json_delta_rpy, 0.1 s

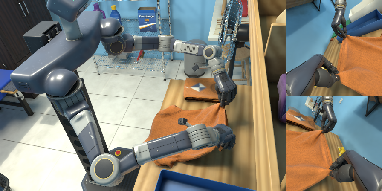R 622 -111 136, 9 15 -98, 53 83 18, 0, tips 14 41 125, 22 52 126, 3 50 126, -12 47 122, -28 49 109. L 620 123 136, 10 -15 -98, -54 82 -18, 0, tips 16 -39 125, 22 -53 126, 7 -50 126, -13 -47 122, -28 -49 109. Base. Camera 605 -729 922, -30 70 -65, 95 30 -12

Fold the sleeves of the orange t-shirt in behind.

{"right": {"position": {"x": 7.0, "y": 0.2, "z": -8.1}, "rotation": {"roll": 0.1, "pitch": -0.2, "yaw": -0.4}}, "left": {"position": {"x": 7.3, "y": 0.2, "z": -7.9}, "rotation": {"roll": 0.2, "pitch": 0.1, "yaw": 0.4}}}
